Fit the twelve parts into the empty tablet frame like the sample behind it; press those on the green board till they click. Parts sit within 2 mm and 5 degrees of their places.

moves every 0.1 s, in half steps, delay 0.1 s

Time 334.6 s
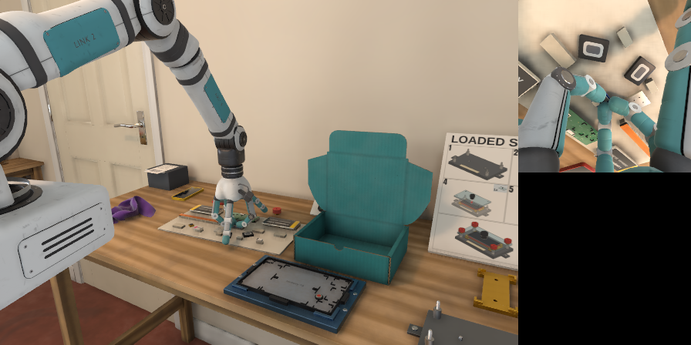C516 R478607492500600500410500544008t500488632i609465633m508510632r493509632l387463629e449474425

Rl503501503
Ri500500499
hold
R499496498
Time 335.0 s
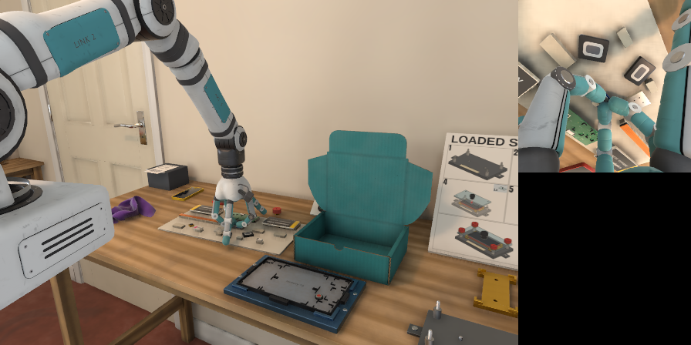C516 R478608492500600500410500544008t500488632i606466635m508510632r493509632l391465633e449474425

R499488498
R502476495i504499497l501500500
R507462489502500499500
R516448473508504497500
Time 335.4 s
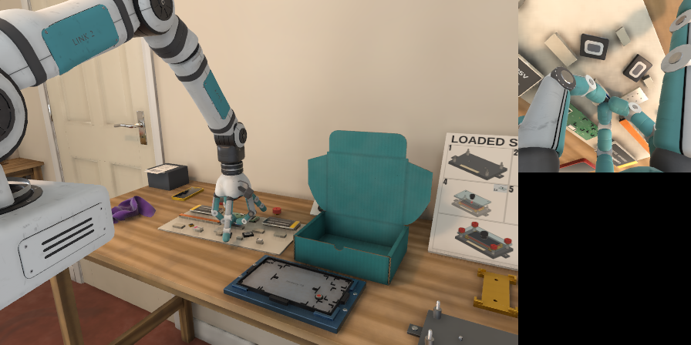C516 R478604491500600500410500544008t500488632i606466635m508510632r493509632l392465633e449472424

R528434452514510493500l502501502
R539434431526522489500
R548444415535534485500
R555456404535544485500
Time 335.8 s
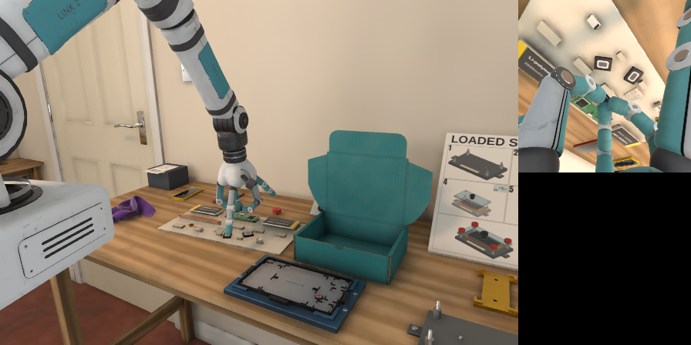C516 R485591481507599515416498555008t500488632i609465633m508510632r493509632l393466635e449456413

R560468398527554493500
R565478394520562502500
R568486393513570508500
R568492391511574513500
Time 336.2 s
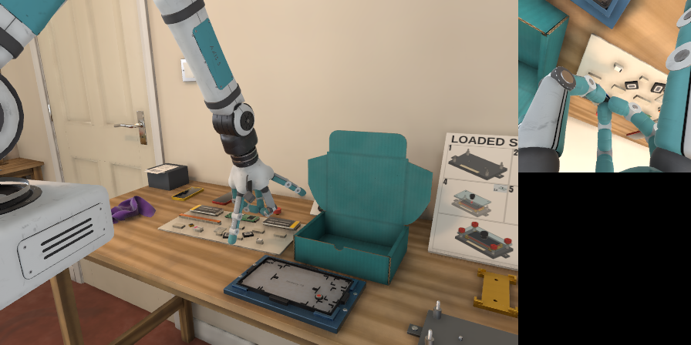C516 R499585459521594527447487584008t500488632i609465633m508510632r493509632l394466635e451442397

R568500391511574513500
R568508391509572514500
R568514393504570518500
R566522394495564523500
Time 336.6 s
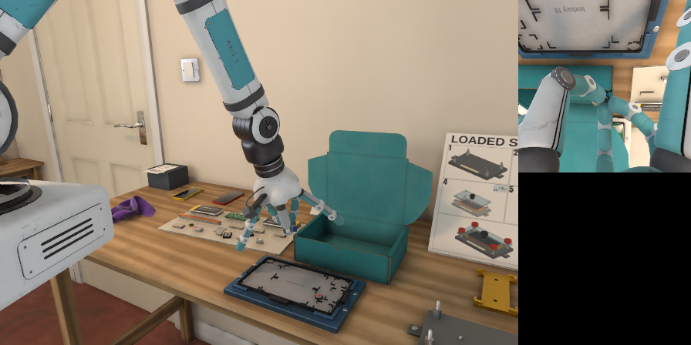C516 R514585435524595522501477597008t500488632i609465633m508510632r493509632l394466635e457440387

R568532398486556533500
R564540405481544536500
R553546422482530532500
R538546440486516522500
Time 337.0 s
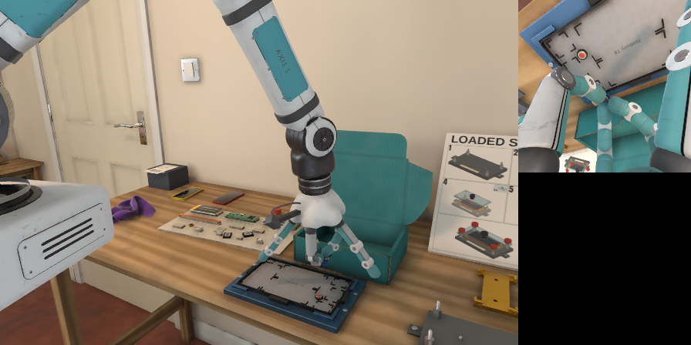C516 R528593413506600506542492590008t500488632i609465633m508510632r493509632l394466635e471446382

R523538462493506511500
R510526480497502503500
R503510490
hold
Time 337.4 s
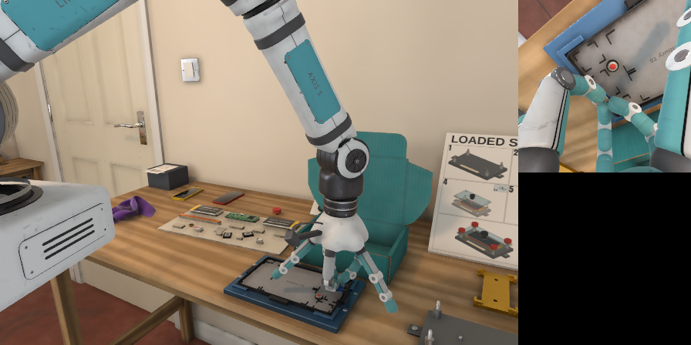C516 R533601406498600501547500588008t500488632i609465633m508510632r493509632l394466635e480455380

hold
hold
hold
hold
R496498499
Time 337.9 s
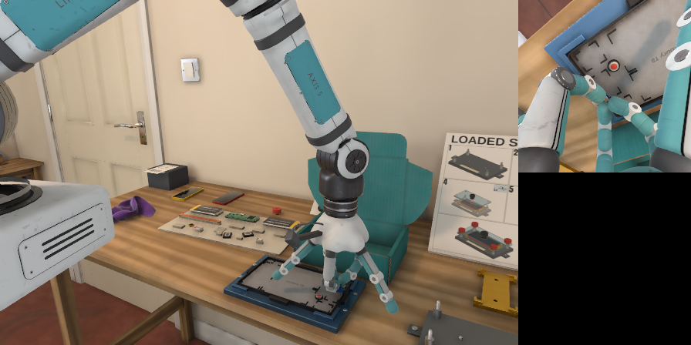C516 R533601406498600501547500588008t500488632i609465633m508510632r493509632l394466635e480456380

hold
hold
hold
R492506503500504500500
R487514505500506500500
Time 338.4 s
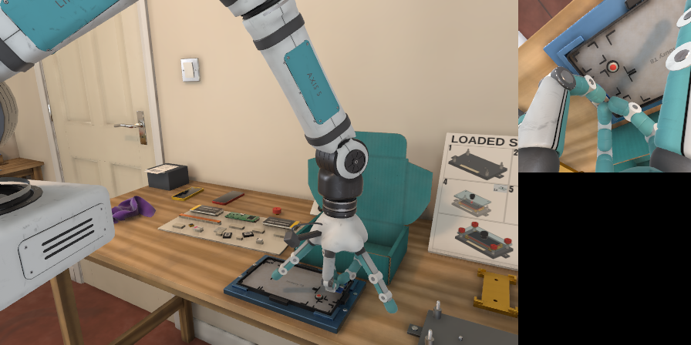C516 R532601406498600501547500588008t500488632i609465633m508510632r493509632l394466635e480455380

R489518504
R494516502
R497512499
R497506499
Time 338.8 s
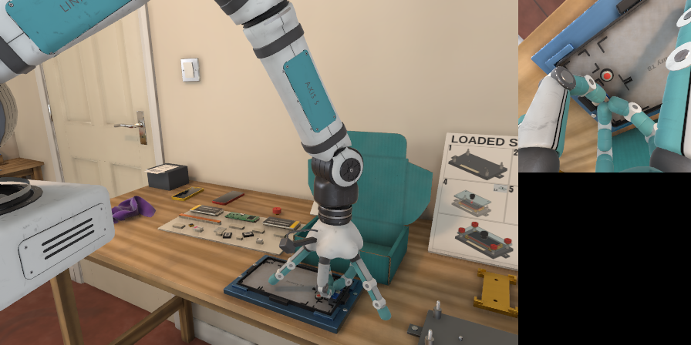C516 R531605407498600501549500587008t500488632i609465633m508510632r493509632l394466635e481458382

R497504499
hold
hold
hold
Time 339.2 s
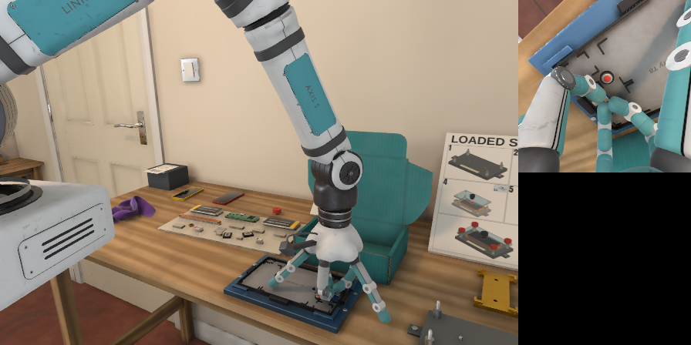C516 R531606407498600501549500587008t500488632i609465633m508510632r493509632l394466635e482458382

hold
R499496498502498499500
R499498498
R499500498
R497502499
hold
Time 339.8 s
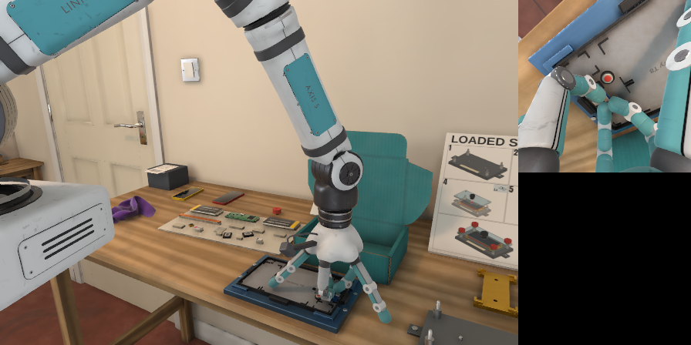C516 R531606407498600501549500587008t500488632i609465633m508510632r493509632l394466635e482458382

hold
hold
hold
Rt500499500m500499500r500499500
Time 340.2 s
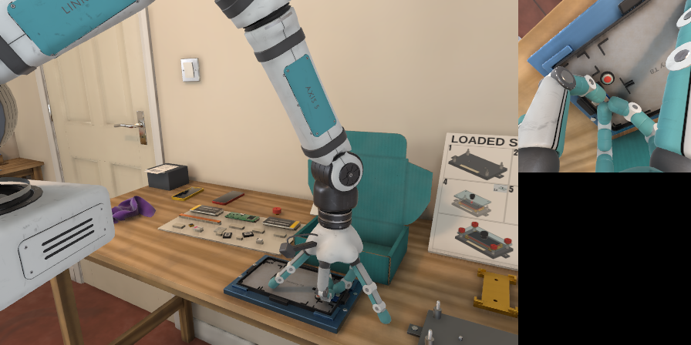C516 R531607407498600501549500587008t500488632i609465633m508510632r493509632l394466635e482459382

Rm500501500r500501500
Rt500499500m501501500r499501500
Rt500497500i501500499m502503500r498503500l498499498
Rt500497500i502499498r498503500l496498496
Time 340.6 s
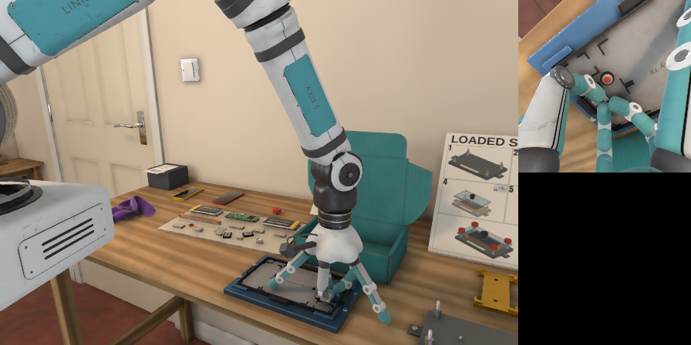C516 R531607407498600501549500587010t500487632i609465633m508510632r493510632l394466635e482459382

Ri503499497l495498495
Rr499502500l495498496
R499494498
R499490498i504499496
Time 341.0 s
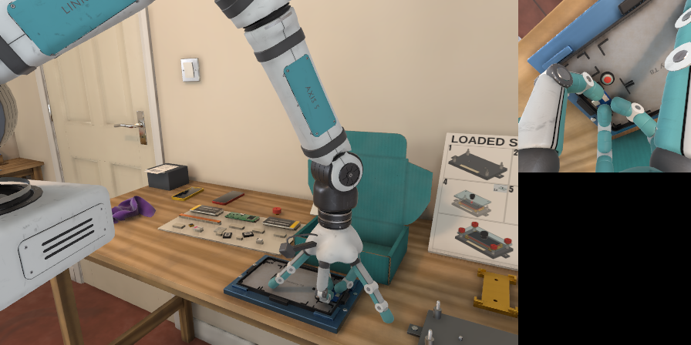C516 R531607407498600501549500587015t500484632i609465633m510512632r491513632l388463630e482459382

R501486497
R504482494
R504484494i504498496l500500499
hold
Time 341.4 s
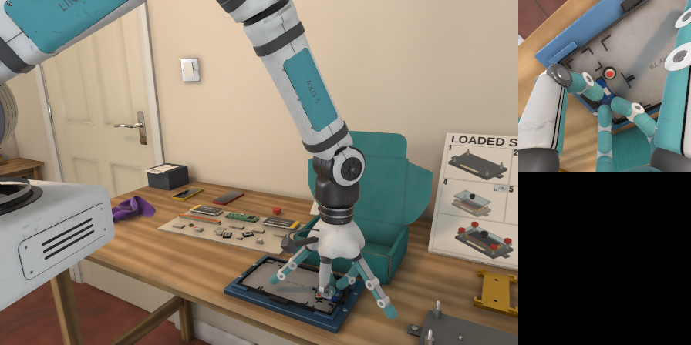C516 R532604406498600501549500587016t500484632i609465633m510512632r491513632l388463630e481457381

Rl499500499
R500498500
hold
R496488501499500498500t500497500m501503500r498502500
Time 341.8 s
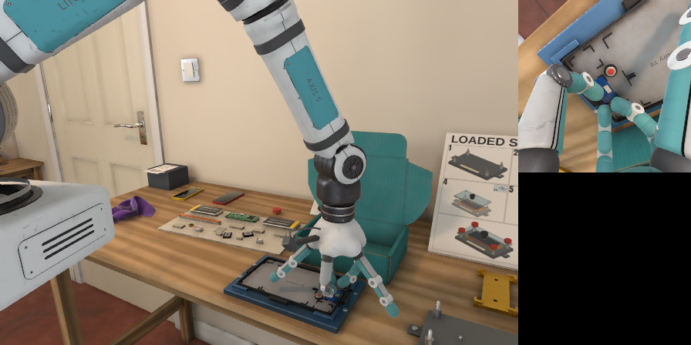C516 R532603407498600501549500587016t500484632i611464631m510512632r491513632l387463629e481457381

R493470505499502498500
R484450516505508490500
R471436533514518478500
R460438550522530471500
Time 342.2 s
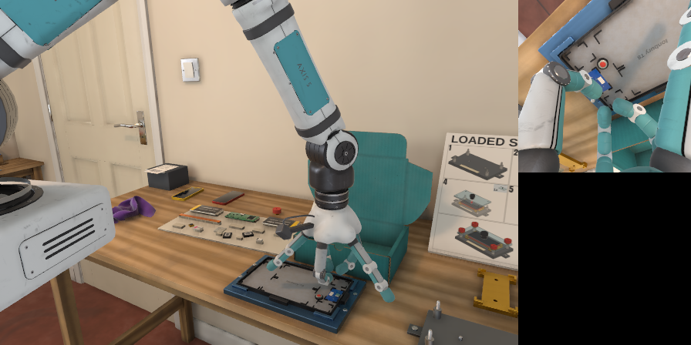C516 R530596409504600504552494585021t500482632i611464631m511515632r489515632l387463629e477452380

R454450561528542471500
R452464563531548479500
R455474565528552494500
R457482564524556507500
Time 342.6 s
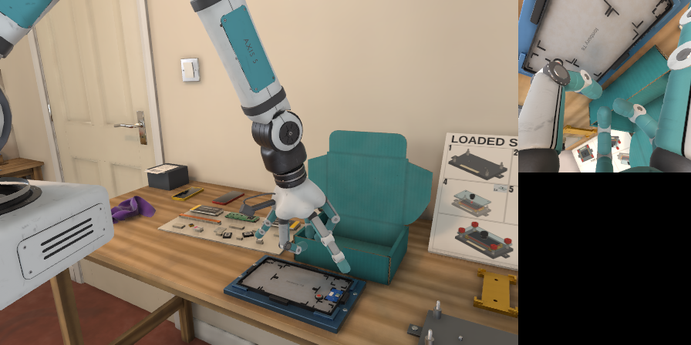C516 R521586423526595518573468561021t500481632i611464631m511515632r489515632l387463629e462440381

R456490568524562515500
R452496574526568519500
R447504578525570523500
R445512579525568523500
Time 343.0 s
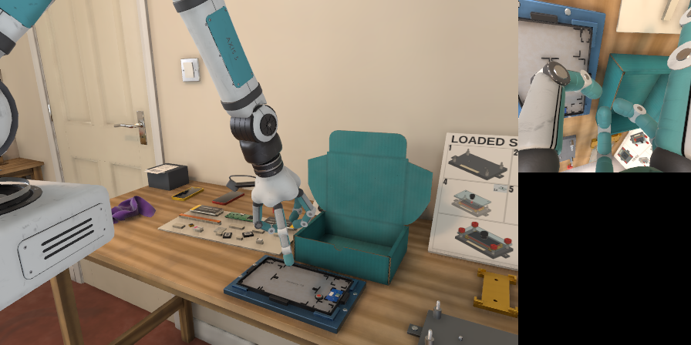C516 R511584439525594523595471513021t500481632i611464631m511515632r489515632l387463629e456439387

R453518572515560524500
R460520561501548527500
R464522555493540528500
R468532554486534526500
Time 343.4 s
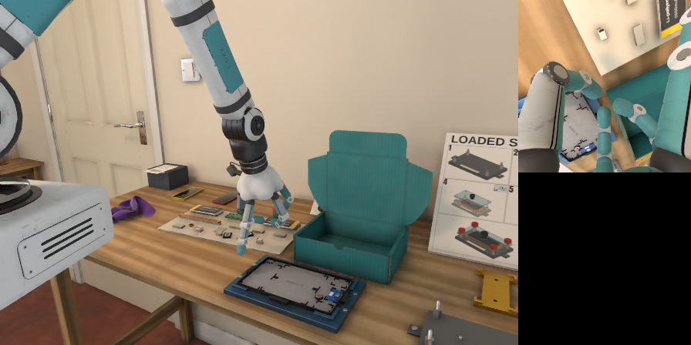C516 R501589454517597520595489471021t500481632i611464631m511515632r489515632l387463629e454443396

R470542553481528526500
R474544541483520519500
R483536525491510510500
R493520509497502503500
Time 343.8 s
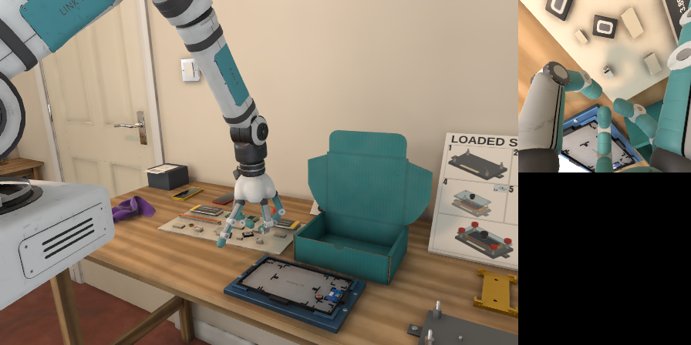C516 R495598464504600505589499454021t500481632i611464631m511515632r489515632l387463629e456455408

R498506501
R499500498
hold
hold
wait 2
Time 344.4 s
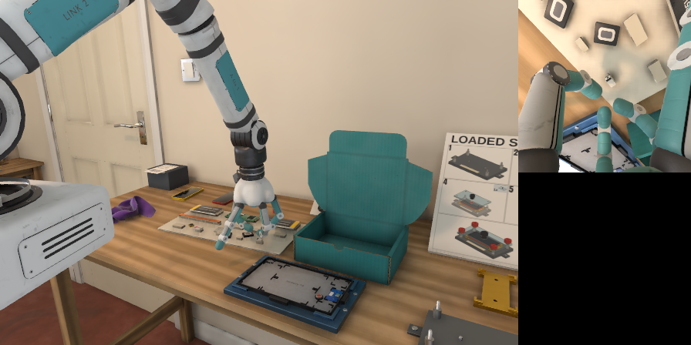C516 R494600465503600505589500454021t500481632i611464631m511515632r489515632l387463629e457457410

R501498497
hold
R501498497
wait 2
R505512509
R510526516
R507528513
